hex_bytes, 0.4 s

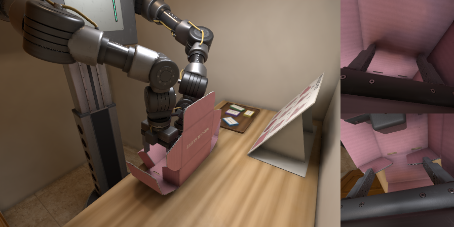R -50 395 484, -7 100 6, 78 9 -62, 100. L 17 471 546, -14 97 -18, 78 0 -63, 86. Base. Camera 488, -1 45 90, 100 3 0

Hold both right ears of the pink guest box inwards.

81887C83675A8097F781480080080080080080037D800800800
